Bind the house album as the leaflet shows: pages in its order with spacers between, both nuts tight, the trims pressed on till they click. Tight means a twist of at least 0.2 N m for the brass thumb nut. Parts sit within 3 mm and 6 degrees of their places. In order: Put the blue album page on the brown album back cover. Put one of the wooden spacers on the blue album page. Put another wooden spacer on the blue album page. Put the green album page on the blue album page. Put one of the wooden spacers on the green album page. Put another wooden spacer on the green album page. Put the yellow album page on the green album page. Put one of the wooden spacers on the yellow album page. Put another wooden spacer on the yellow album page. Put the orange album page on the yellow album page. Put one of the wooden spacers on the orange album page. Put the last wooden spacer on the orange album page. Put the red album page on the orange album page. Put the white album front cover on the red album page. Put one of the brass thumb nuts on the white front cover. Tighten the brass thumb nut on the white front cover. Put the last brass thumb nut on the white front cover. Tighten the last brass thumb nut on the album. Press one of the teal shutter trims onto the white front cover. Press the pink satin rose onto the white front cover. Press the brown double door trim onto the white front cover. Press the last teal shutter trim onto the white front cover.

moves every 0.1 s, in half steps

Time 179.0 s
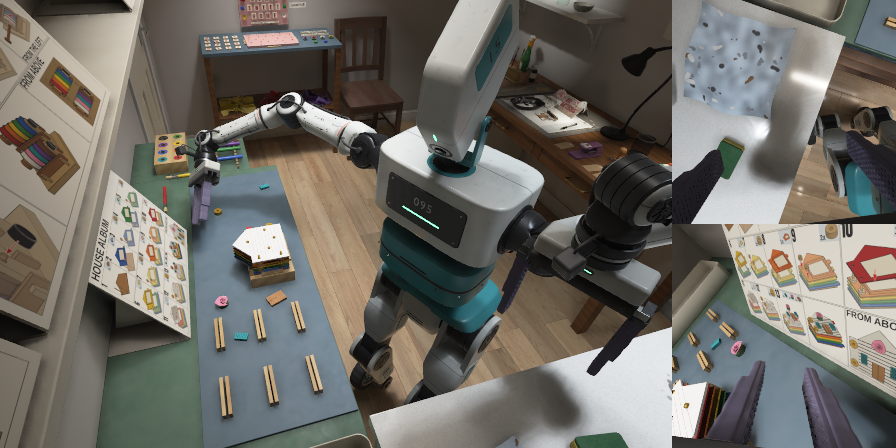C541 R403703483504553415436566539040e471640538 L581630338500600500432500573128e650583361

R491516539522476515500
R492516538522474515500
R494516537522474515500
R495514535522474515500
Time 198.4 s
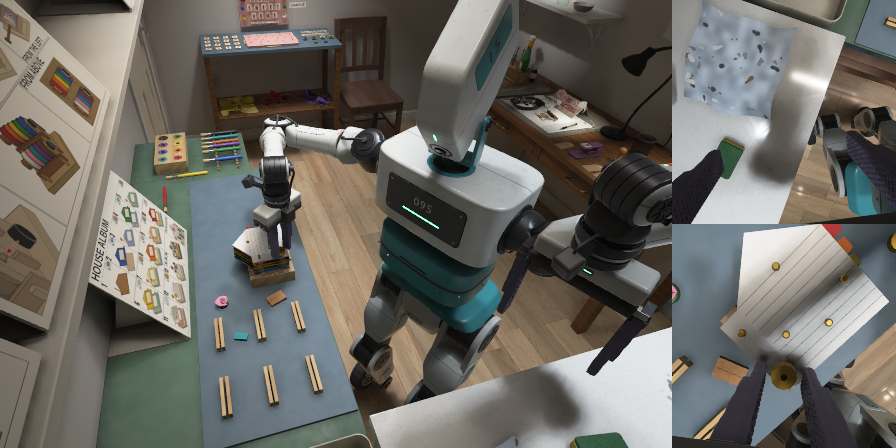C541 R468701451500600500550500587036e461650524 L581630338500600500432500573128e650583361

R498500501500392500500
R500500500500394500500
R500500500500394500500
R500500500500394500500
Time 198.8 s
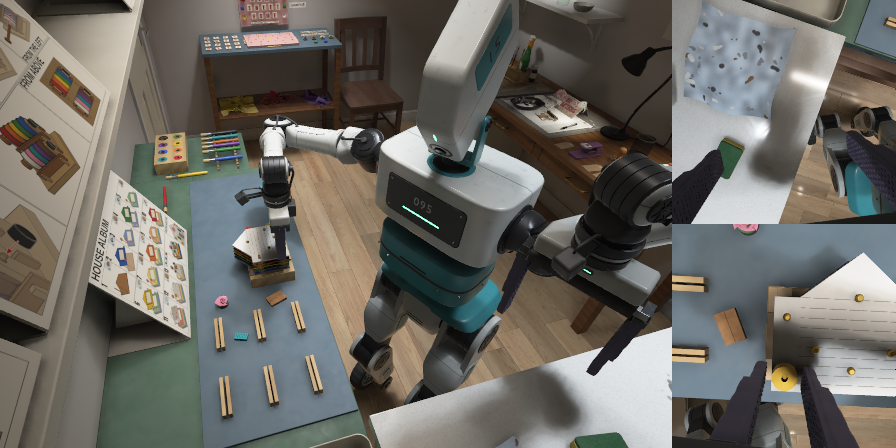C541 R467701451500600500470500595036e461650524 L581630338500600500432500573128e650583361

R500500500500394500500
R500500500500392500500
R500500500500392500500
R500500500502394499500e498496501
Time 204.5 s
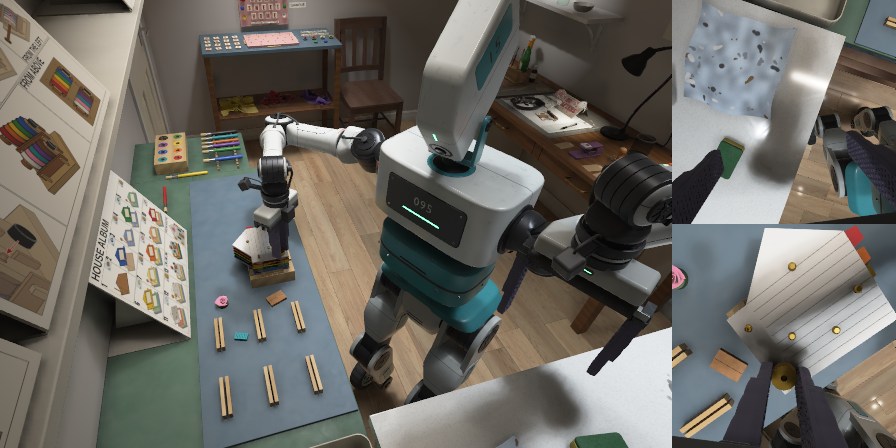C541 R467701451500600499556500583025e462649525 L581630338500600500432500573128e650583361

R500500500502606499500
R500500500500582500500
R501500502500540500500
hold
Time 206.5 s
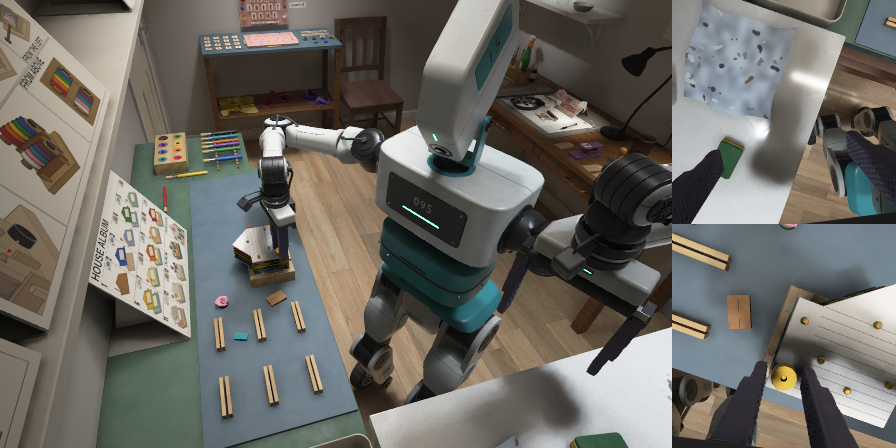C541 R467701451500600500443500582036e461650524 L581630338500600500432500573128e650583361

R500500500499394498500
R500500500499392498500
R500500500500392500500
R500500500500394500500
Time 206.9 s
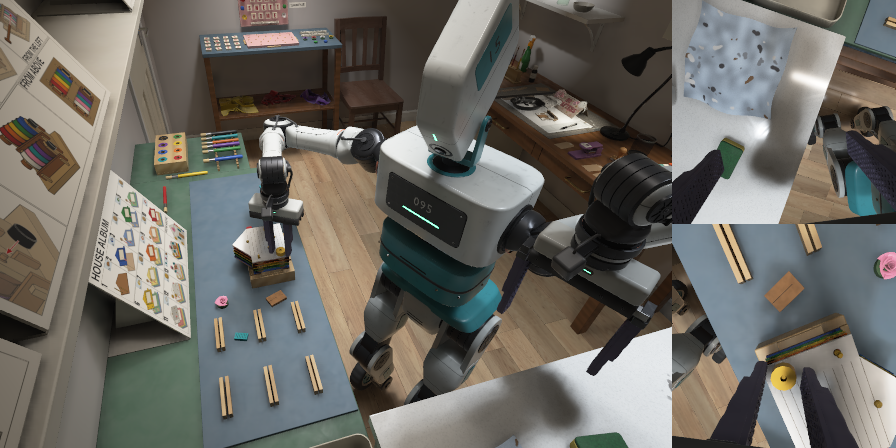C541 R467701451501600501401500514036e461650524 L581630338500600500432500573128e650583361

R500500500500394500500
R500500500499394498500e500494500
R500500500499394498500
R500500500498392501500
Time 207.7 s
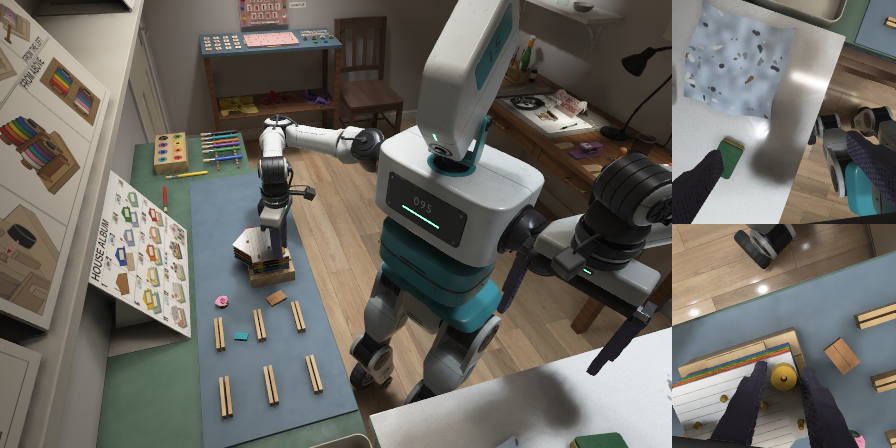C541 R467701451500600500493500400036e462650524 L581630338500600500432500573128e650583361

R500500500500392500500
R500500500500394500500
R500500500500394500500
R500500500500394500500
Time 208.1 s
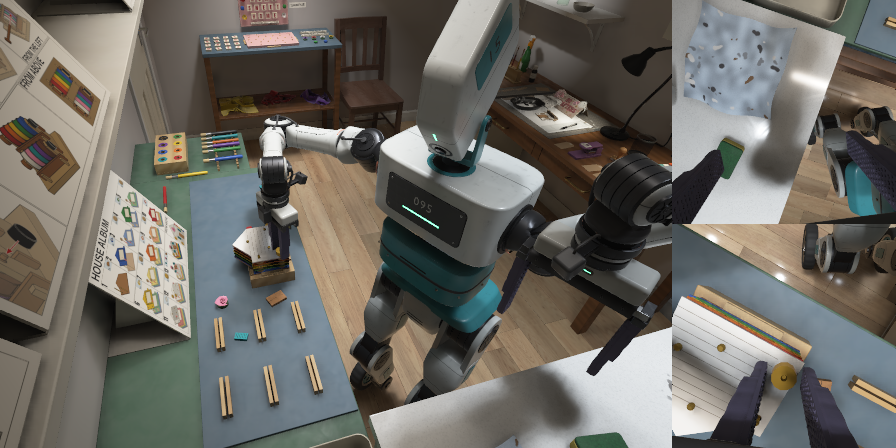C541 R467701451500600500568500427036e462650525 L581630338500600500432500573128e650583361

R500500500500392500500
R500500500500400500500
R500500500500440500500
R500500500500480500500
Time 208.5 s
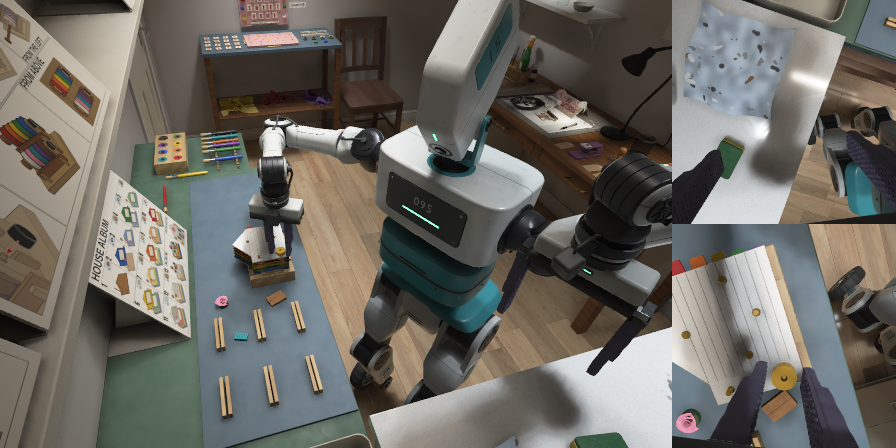C541 R467701451501600500599499486036e462650524 L581630338500600500432500573128e650583361

hold
hold
R500500500500500500464
hold
hold
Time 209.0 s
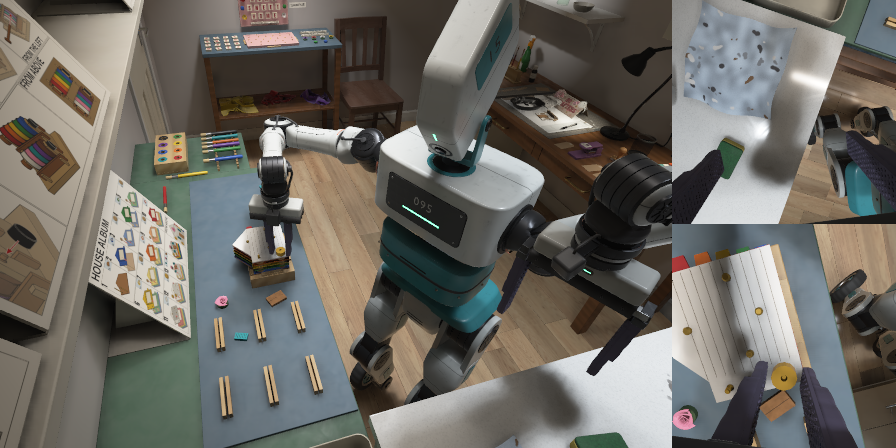C541 R467701451501600500599499487025e462650524 L581630338500600500432500573128e650583361

hold
hold
hold
R500500500500508500500
R500500500500546500500
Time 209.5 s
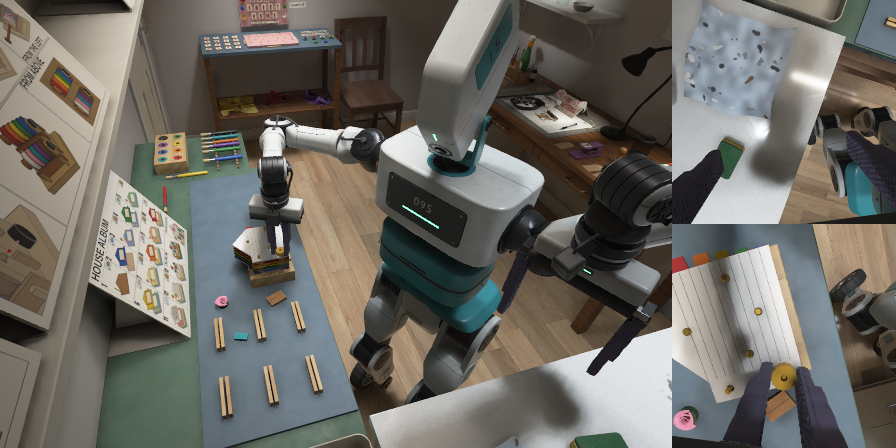C541 R467701451501600500599499485024e462650524 L581630338500600500432500573128e650583361

R500500500500586500500e500494500
R500500500500604500500
R500500500500608500500
R500500500501608502500
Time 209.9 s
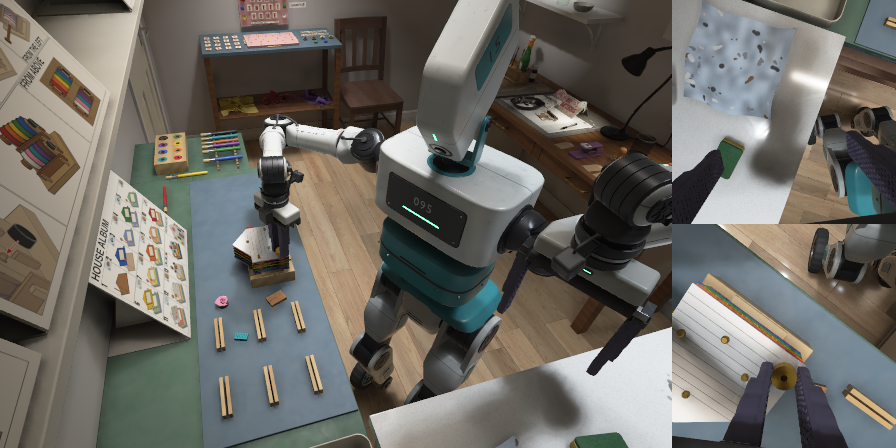C541 R467701451500600500563500422024e462649525 L581630338500600500432500573128e650583361

R500500500501606502500
R500500500500606500500
R500500500500608500500
R501500502500608500500
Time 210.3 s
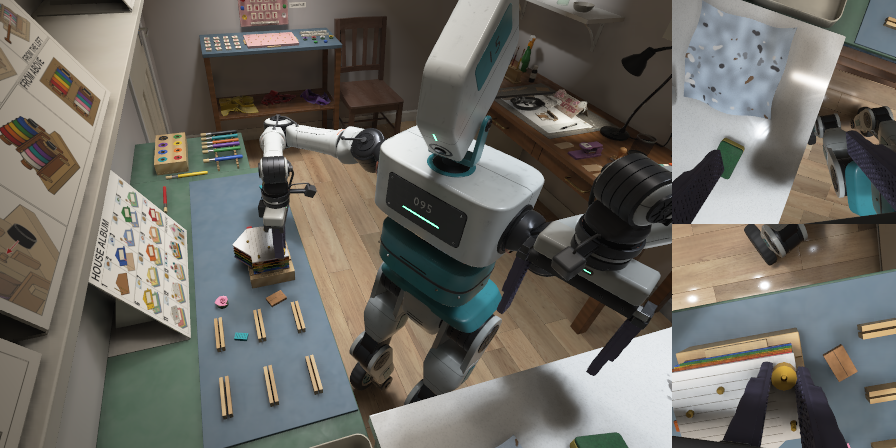C541 R467701451500600500486500401024e462650524 L581630338500600500432500573128e650583361

R500500500500606500500
R502500499500606500500
R502500499500608500500
R502500499500608500500e498496496
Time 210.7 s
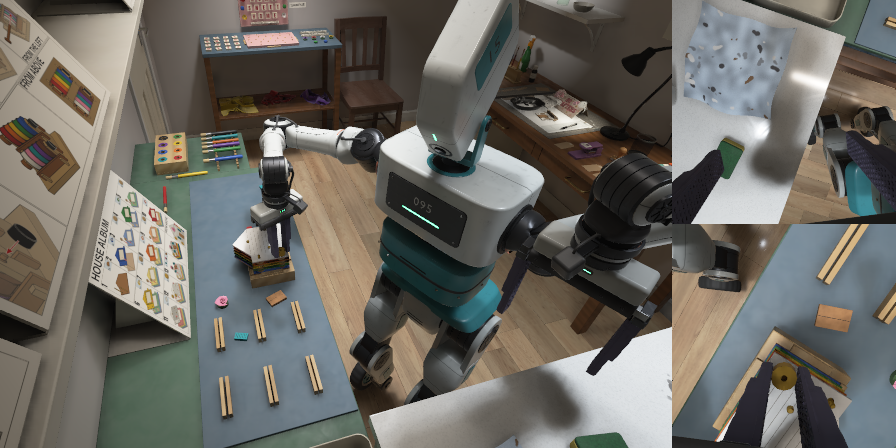C541 R467701451500600500418500443024e461650524 L581630338500600500432500573128e650583361

R502500499500608500500
R500500500500606500500
R500500500500606500500
R500500500501608502500
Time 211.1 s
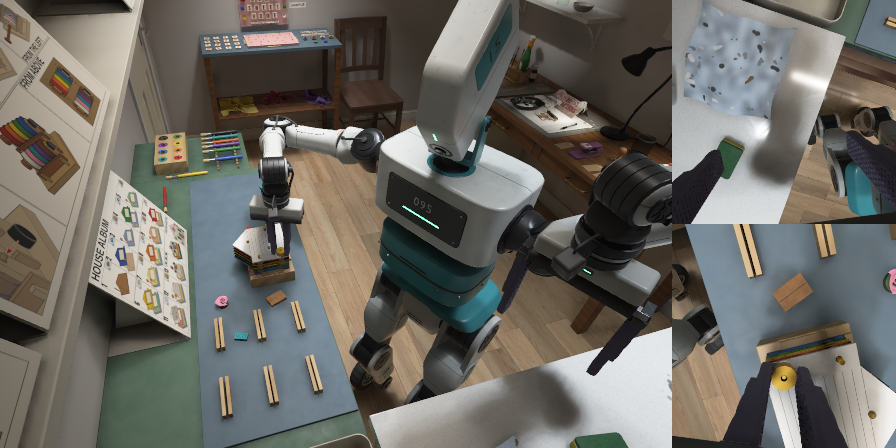C541 R467701451500600501402500521024e461650524 L581630338500600500432500573128e650583361

R500500500501608502500
R500500500501608502500
R500500500501608502500
R499500498501606502500
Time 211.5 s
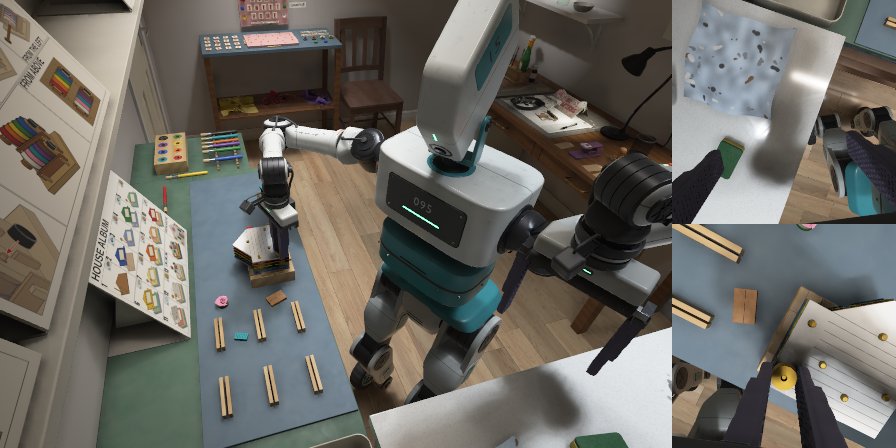C541 R468701451500600501450499586024e461650524 L581630338500600500432500573128e650583361

R499500498501606502500
R500500500501608502500
R498500501500608500500
R498500501500606500500e501494502
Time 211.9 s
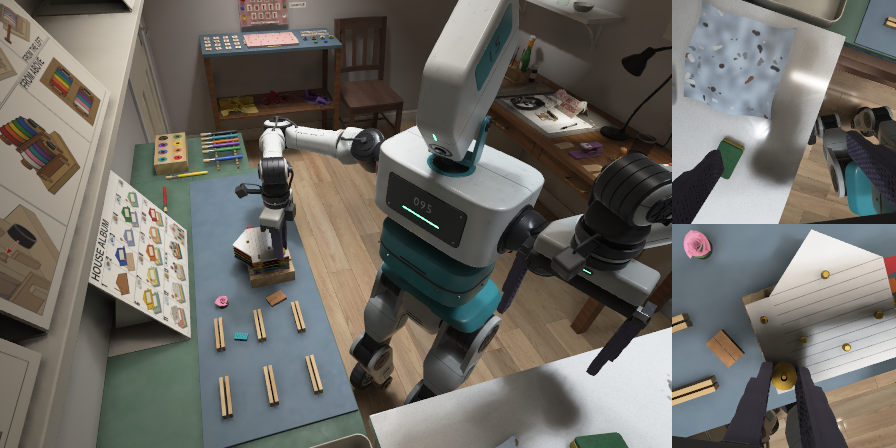C541 R467701451500600500529500596024e461650524 L581630338500600500432500573128e650583361

R500500500503608501500
R500500500502608499500
R500500500500600500500
R501500502500562500500
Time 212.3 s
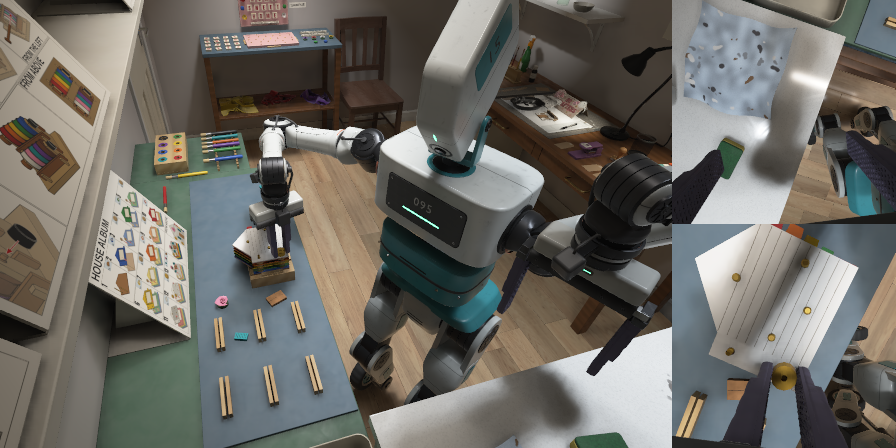C541 R467701451500600500589500546024e461650524 L581630338500600500432500573128e650583361

hold
hold
R500500500
R500500500500500500511
hold
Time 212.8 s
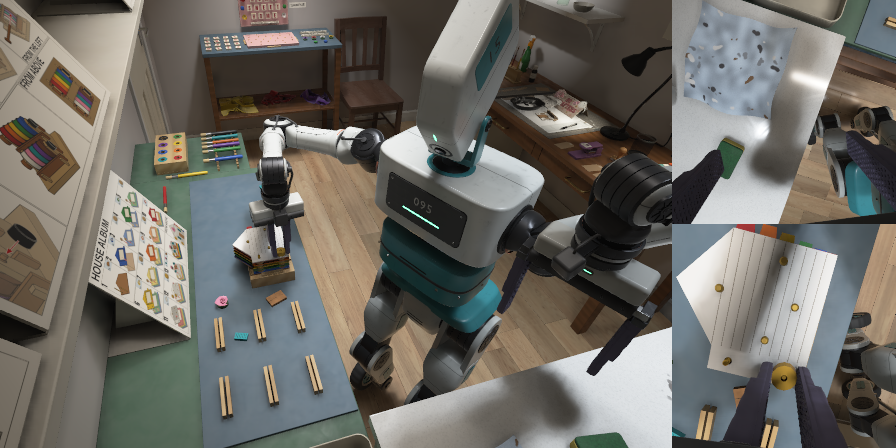C541 R467701451500600500593499538024e461650524 L581630338500600500432500573128e650583361

hold
hold
R500500500500492500500
R500500500500454500500
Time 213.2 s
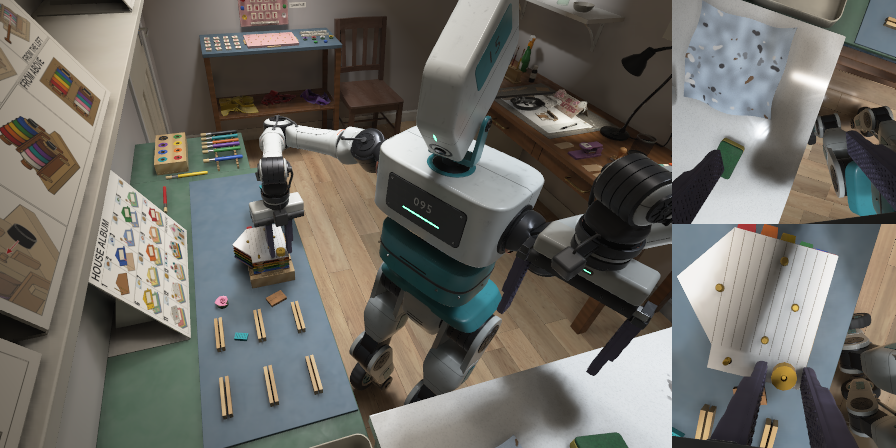C541 R467701451500600500592499540035e461650524 L581630338500600500432500573128e650583361

R500500500500414500500
R500500500500396500500
R500500500500394500500
R500500500500394500500
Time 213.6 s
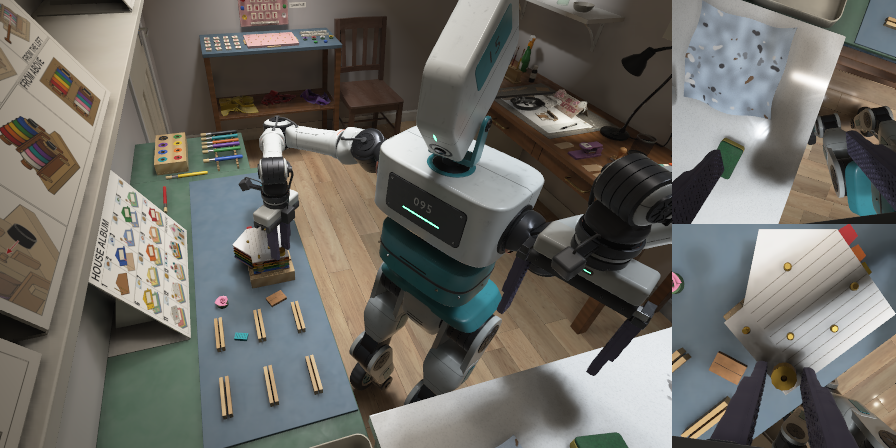C541 R467701451500600501542499591035e461650524 L581630338500600500432500573128e650583361

R500500500500392500500
R500500500500392500500
R500500500499394498500e501494502
R500500500499394498500
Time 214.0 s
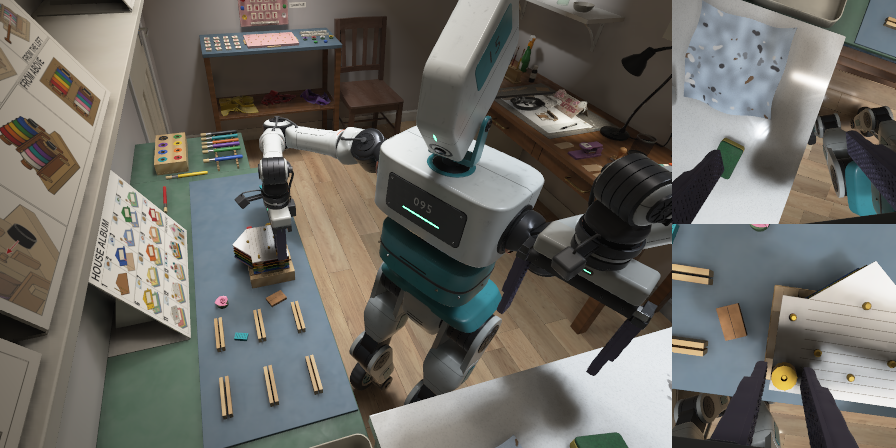C541 R467701451500600501462499592035e461650524 L581630338500600500432500573128e650583361

R500500500500394500500
R500500500500392500500
R500500500499392498500
R500500500499394498500
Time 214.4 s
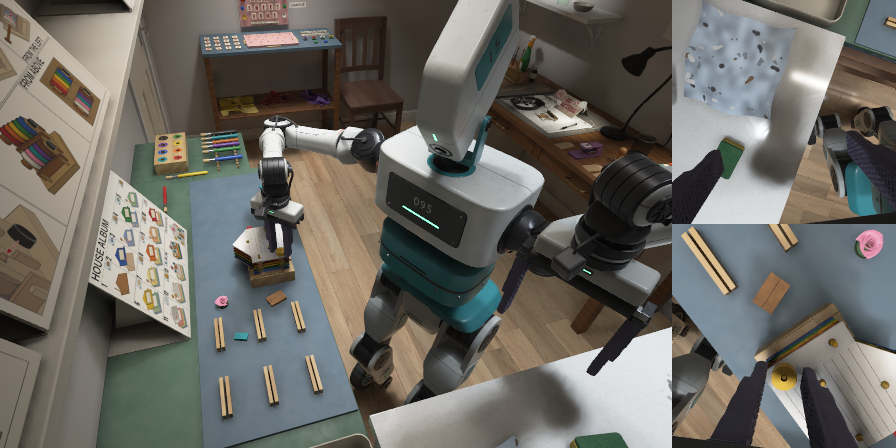C541 R467701451500600501406500535035e461650524 L581630338500600500432500573128e650583361

R500500500500394500500
R500500500500392500500
R500500500500392500500
R500500500499394498500
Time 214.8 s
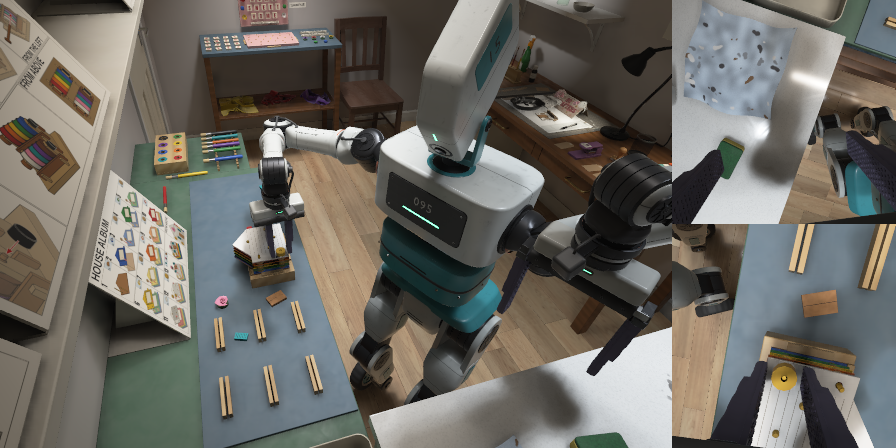C541 R467701451500600501411500455035e461650524 L581630338500600500432500573128e650583361

R500500500499394498500
R500500500500392500500e499492498
R500500500500392500500
R500500500500394500500
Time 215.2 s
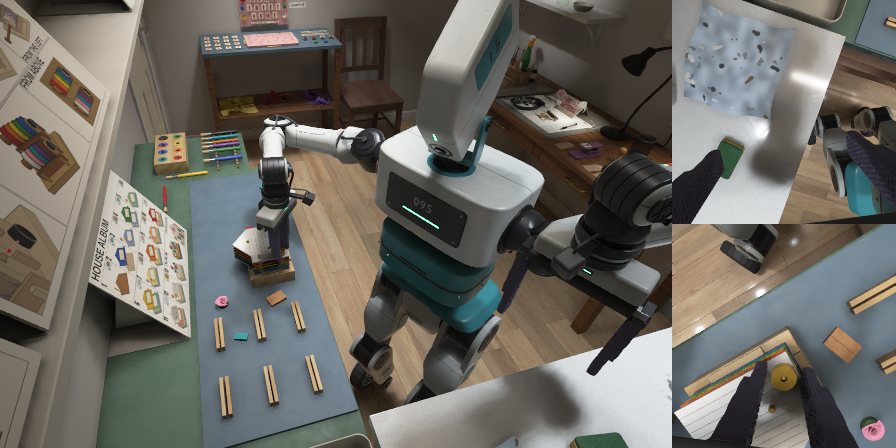C541 R467701451500600500473500404035e461649524 L581630338500600500432500573128e650583361

R500500500500394500500
R500500500500392500500
R500500500502392499500
R500500500502394499500
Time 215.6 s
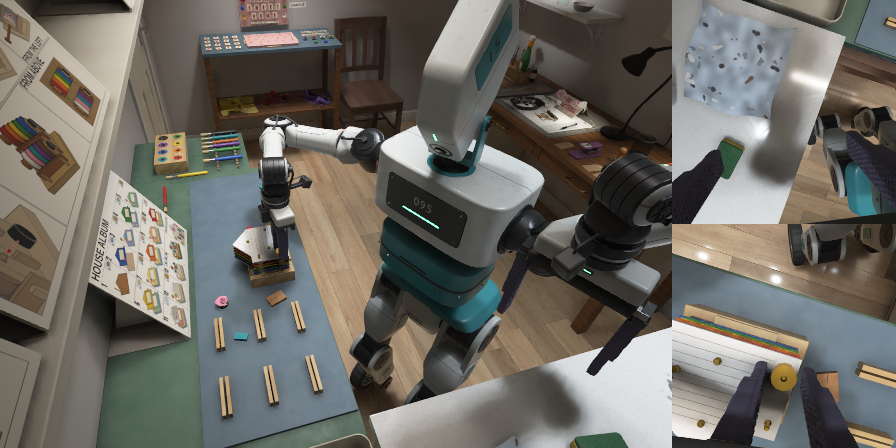C541 R467701451500600501552501415035e461650524 L581630338500600500432500573128e650583361

R500500500500394500500
R500500500499392498500
R500500500500400500500
R500500500500440500500
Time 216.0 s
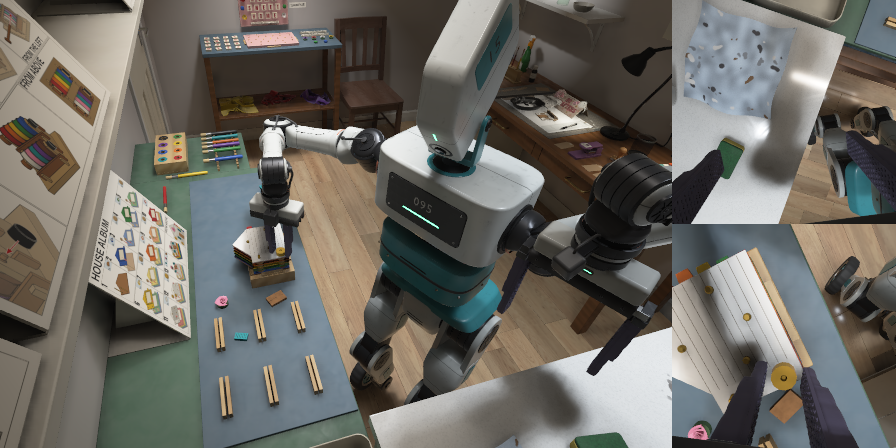C541 R467701451500600500598500478035e461650524 L581630338500600500432500573128e650583361

R500500500500480500500
hold
hold
R501500502500500500464
hold
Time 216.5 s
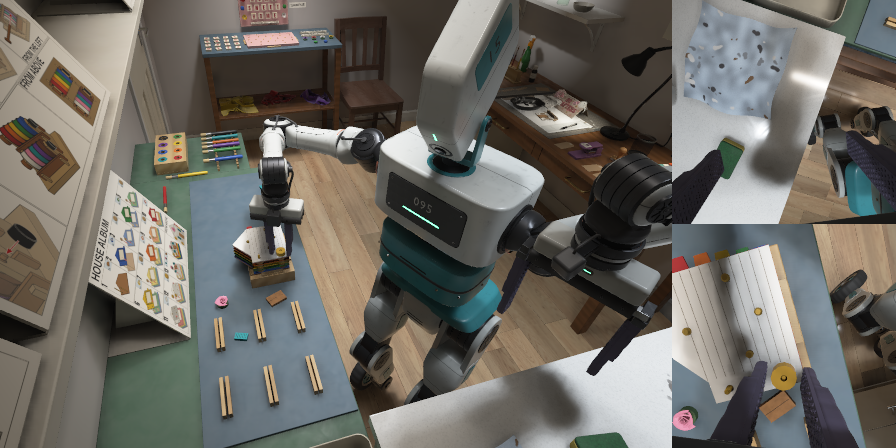C541 R467701451500600500599500487035e461650524 L581630338500600500432500573128e650583361

R500500500
hold
hold
hold
R500500500500508500500
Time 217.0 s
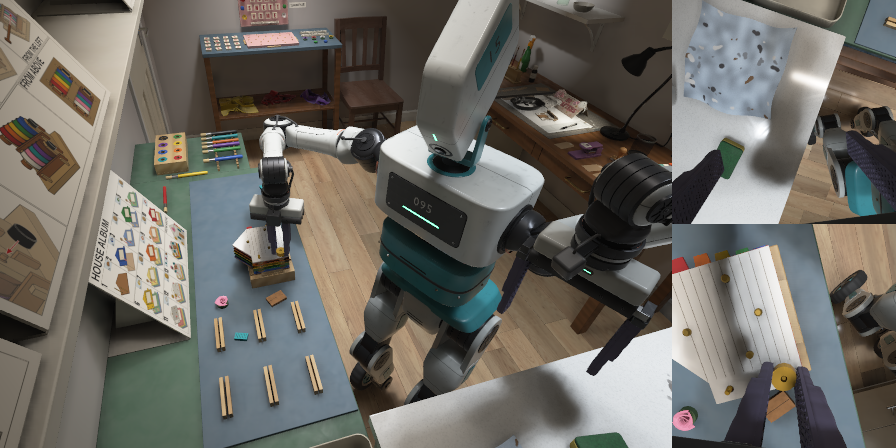C541 R467701451500600500599500487023e461650524 L581630338500600500432500573128e650583361

R500500500500544500500
R500500500500582500500
R500500500500598500500
R498500501500602500500
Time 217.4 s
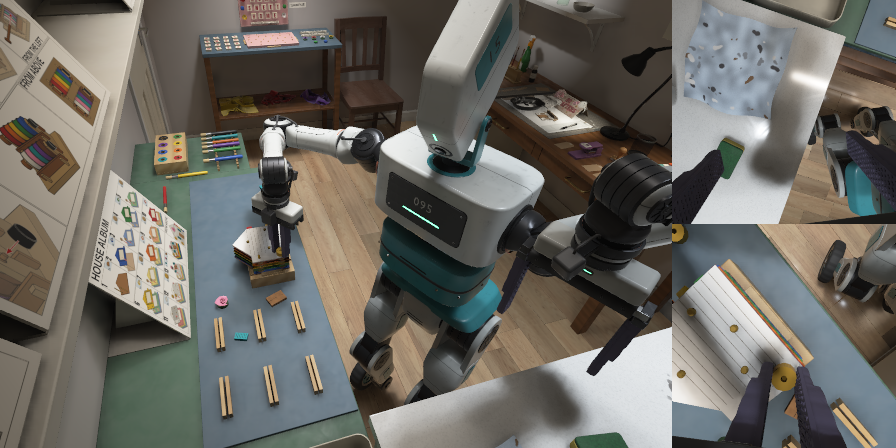C541 R468701451500600500579500439023e461650524 L581630338500600500432500573128e650583361

R498500501500602500500
R498500501500602500500
R500500500500602500500
R500500500500602500500
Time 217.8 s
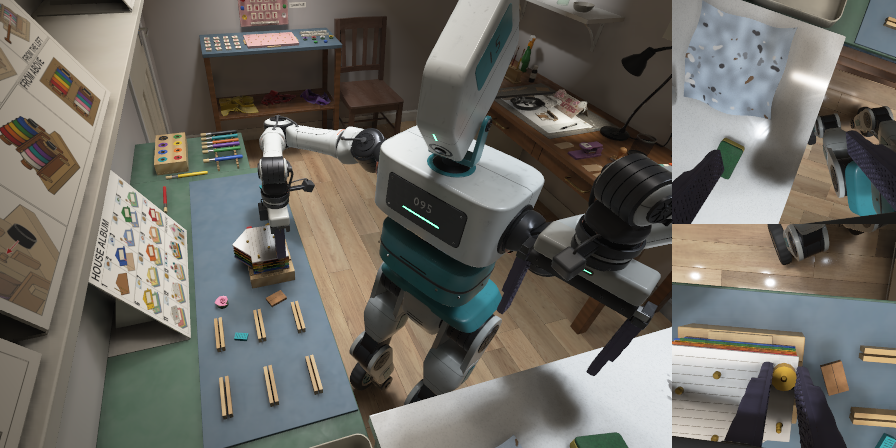C541 R467701451500600500513500401023e462650524 L581630338500600500432500573128e650583361

R498500501500602500500e501496502
R498500501501602502500
R499500503501602502500
R499500503500602500500
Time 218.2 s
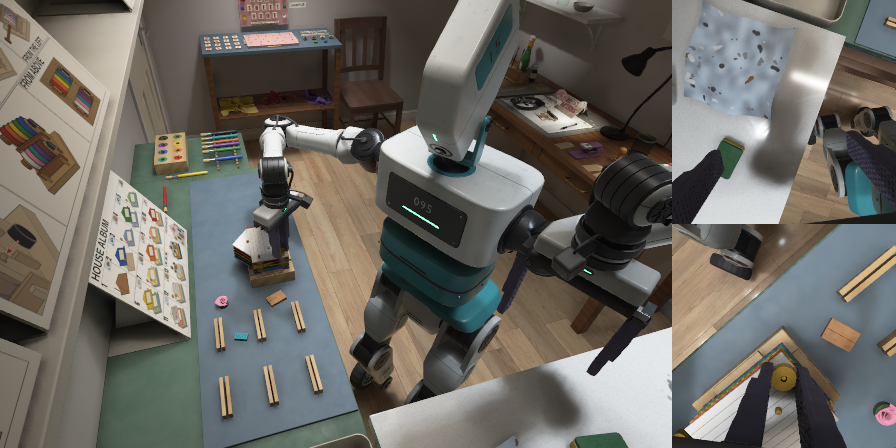C541 R467702451500600500439500420023e462650525 L581630338500600500432500573128e650583361

R499500503500602500500
R501502502500602500500
R501502502502602499500
R501500502502602499500
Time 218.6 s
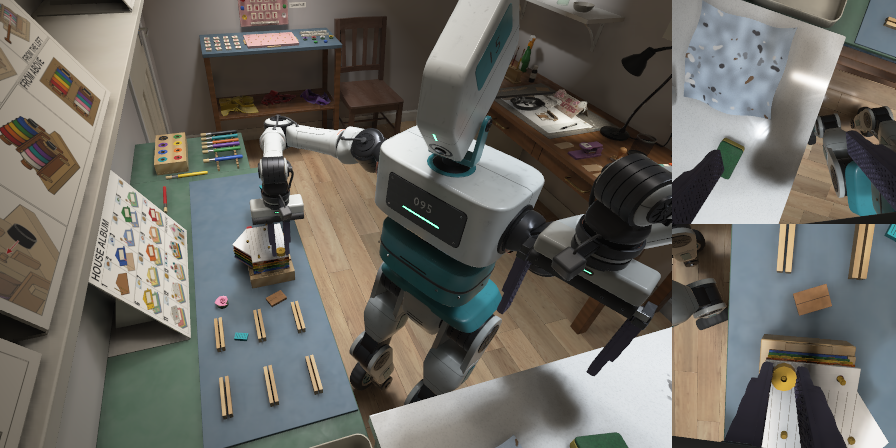C541 R467702451500600500401500487023e462650525 L581630338500600500432500573128e650583361

R501500502500602500500e501494502
R501500502500602500500
R501500502502602499500
R501500502502602499500
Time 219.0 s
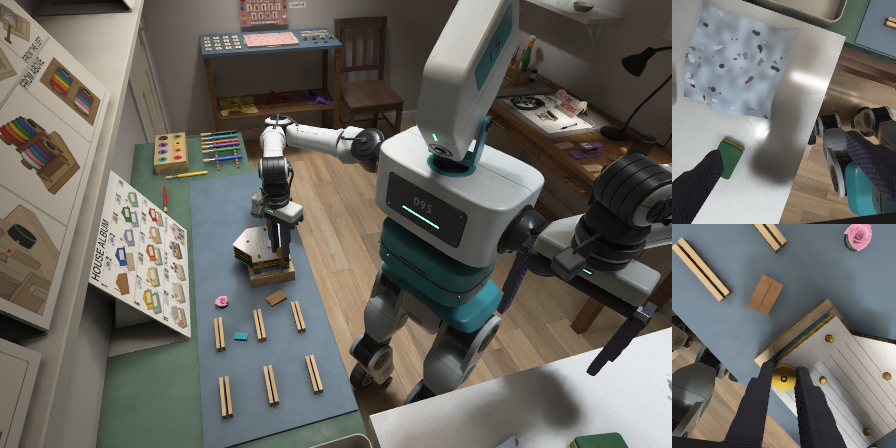C541 R467702451500600500420500560023e462650525 L581630338500600500432500573128e650583361

R501500502500602500500
R501500502501604502500
R500500500502604499500
R502500499500596500500
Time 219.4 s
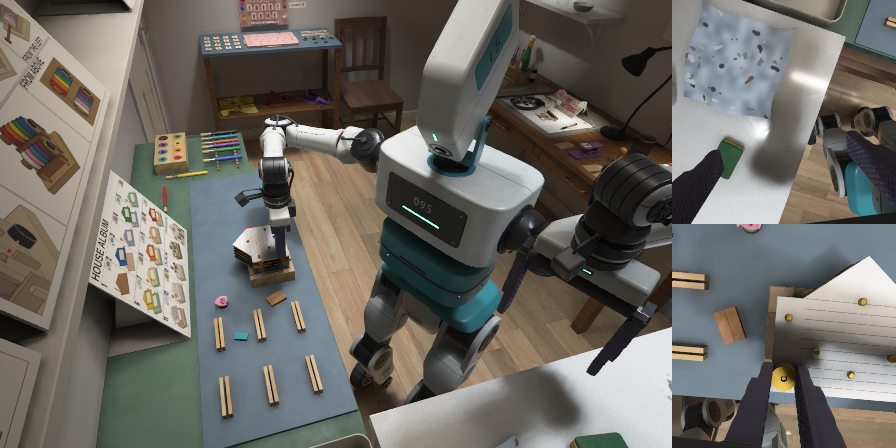C541 R467702451500600500486500599023e462650525 L581630338500600500432500573128e650583361

R502500499500560500500
hold
hold
hold
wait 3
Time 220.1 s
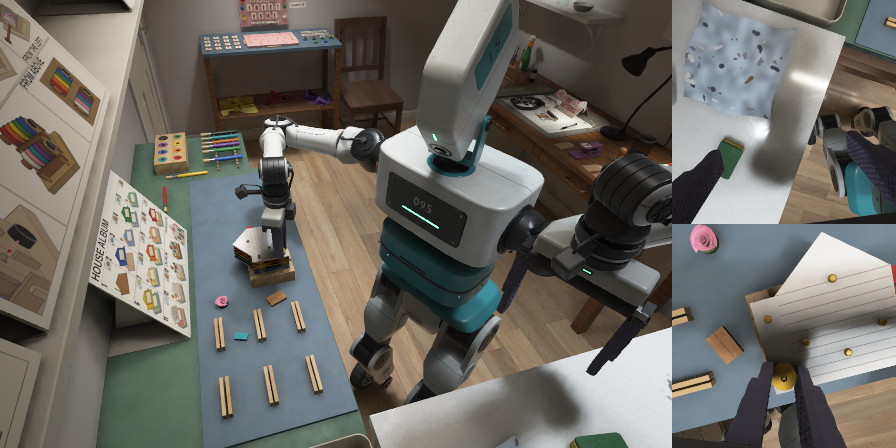C541 R467702451500600500512500599023e462650524 L581630338500600500432500573128e650583361

R500500500500530500500
R500500500500560500500
R500500500500570500500
R500500500500564500500
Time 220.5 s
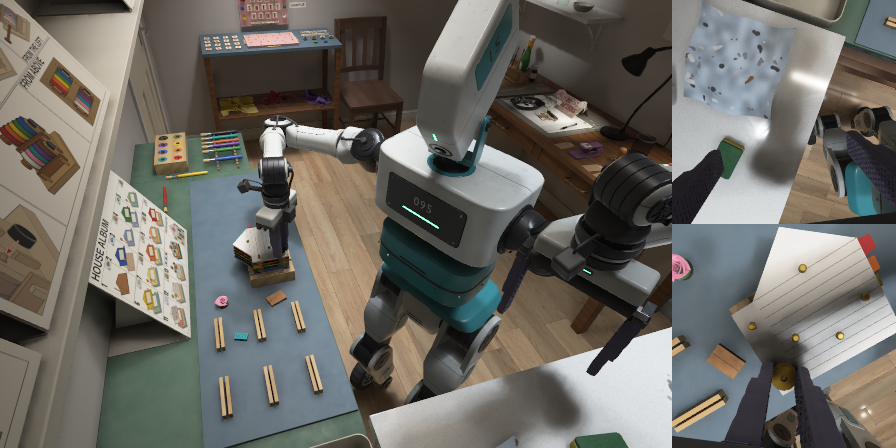C541 R467702451500600500545500589023e462650525 L581630338500600500432500573128e650583361

R500500500500542500500
hold
R501500502
hold
R501500502502502499516
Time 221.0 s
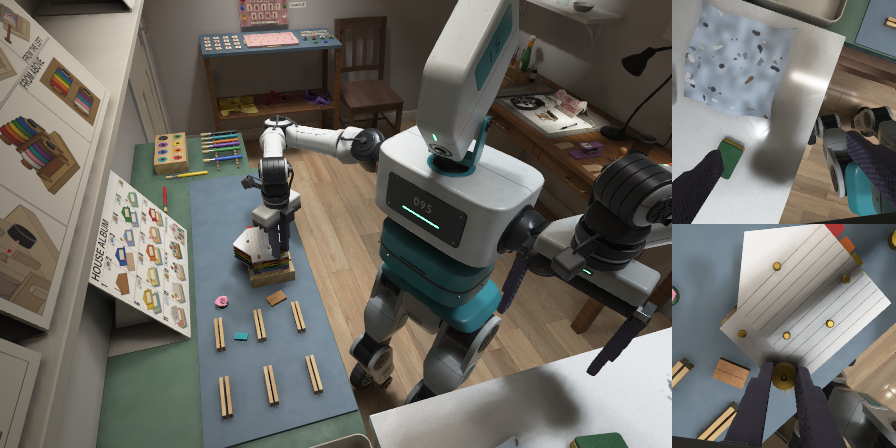C541 R467702451500600500560500580023e462650524 L581630338500600500432500573128e650583361

hold
hold
hold
R500500500500502500500
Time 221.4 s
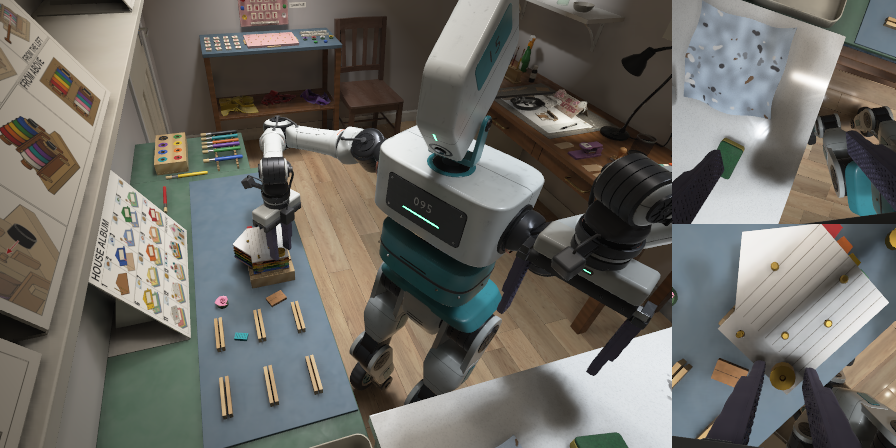C541 R468702452500600501560499580040e461650524 L581630338500600500432500573128e650583361

hold
hold
R500490500
R498480501500498500500e497490499
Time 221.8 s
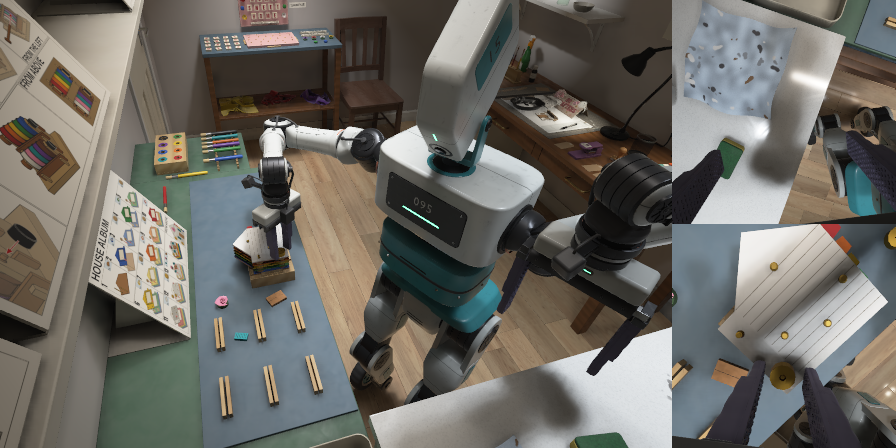C541 R467701451500600501561499580040e461650524 L581630338500600500432500573128e650583361

R498472505500492500500
R496470511500484500500
R492476517500474500500
R490486522500466500500
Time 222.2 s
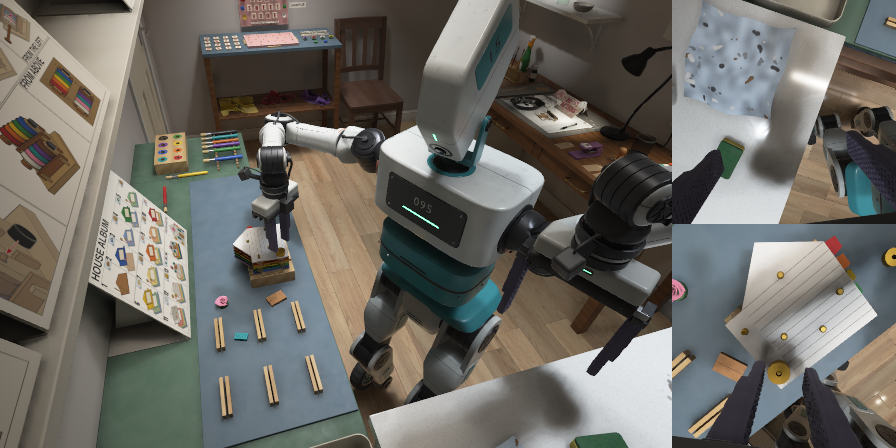C541 R466695454500600500550500586040e462647526 L581630338500600500432500573128e650583361

R488492523500464500500
R489496524500464500500
R487498525500464500500
R489498524500462500500
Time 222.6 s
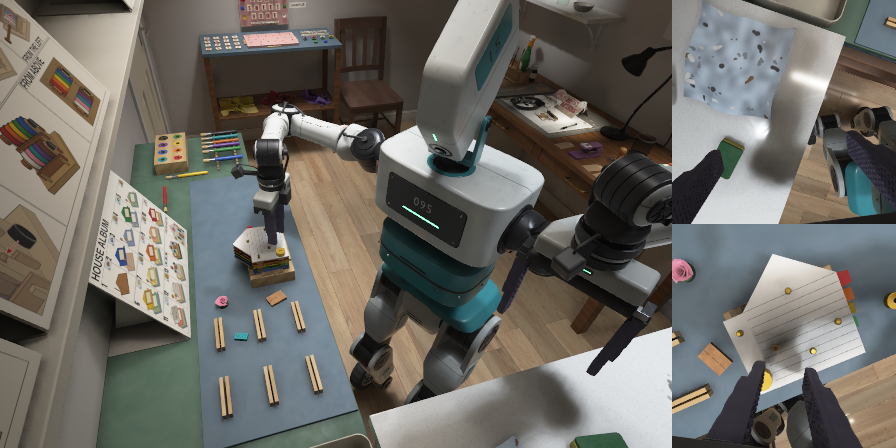C541 R464694459500600500524500597040e466642532 L581630338500600500432500573128e650583361

R489500524500462500500
R489500524500464500500
R489500524500464500500
R489500524500462500500
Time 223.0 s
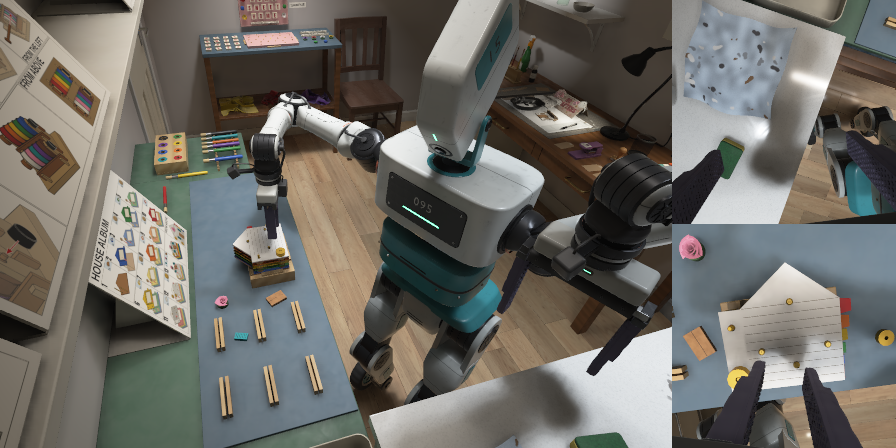C541 R461694464500600500496500600040e471637538 L581630338500600500432500573128e650583361

R491502525500462500500
R491504525502464499500
R491504525500464500500
R489502524500462500500
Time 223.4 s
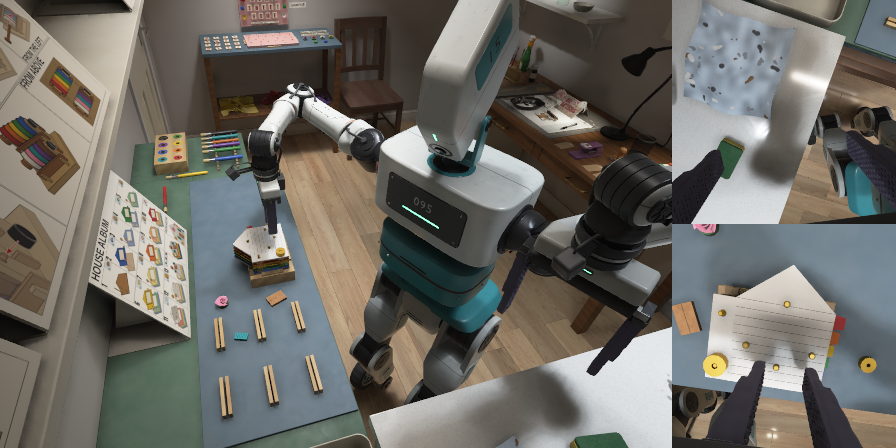C541 R459694470500600500467500595040e477631543 L581630338500600500432500573128e650583361

R490502526500462500500
R491504525500464500500
R491504525500464500500
R492502527500462500500e523490514
